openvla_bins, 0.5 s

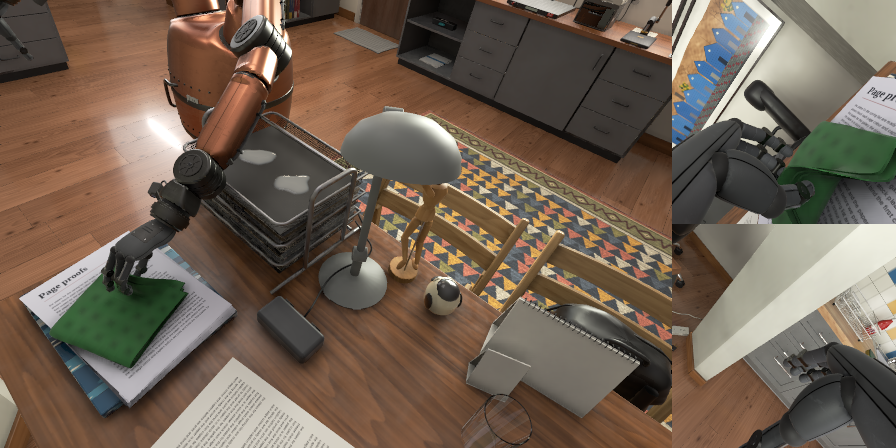R -669 -324 743, -12 70 70, -67 46 -58, 81, tips 13 -10 103, 18 89 104, 3 90 105, -11 90 102. L -352 96 634, -33 87 38, 42 -23 88, 23, tips 16 -21 104, 17 -67 106, 3 -46 108, -10 -55 102. Camera 1414, 12 -70 -70

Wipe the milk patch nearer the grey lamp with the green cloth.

128 128 128 128 128 128 255 128 128 128 128 128 128 128 128 128 128 128 128 136 97 102 135 133 128 25 127 128 128 128 128 128 128 129 128 128 129 128
